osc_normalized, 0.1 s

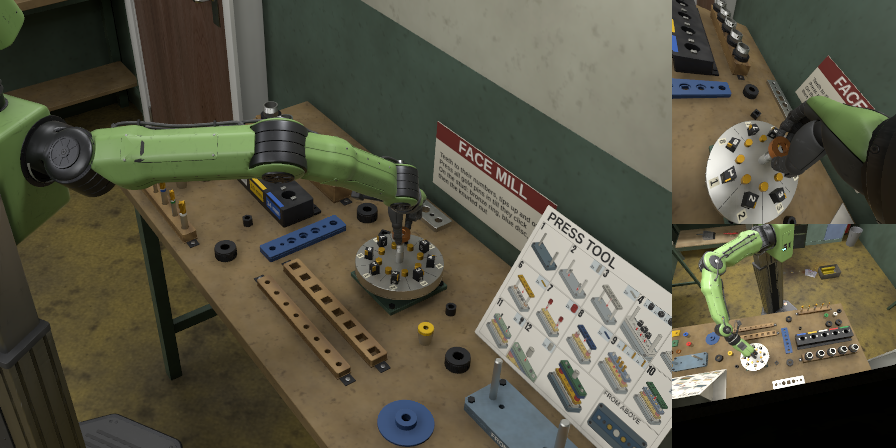R 477 -594 943, 2 0 -100, 98 18 2, 31, tips 15 23 124, 25 68 126, 6 69 126, -10 43 56. Base. Camera -826 -1086 2063, 70 35 -62, 44 -90 -1

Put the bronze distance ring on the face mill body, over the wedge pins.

[-0.002, 0.002, -0.017, -0.002, 0.001, -0.022, 0.66, 0.000, 0.000, 0.000, 0.000, 0.000, 0.000, 0.000, 0.000, 0.000, 0.000, 0.000, 0.000, 0.000, 0.000, 0.000]
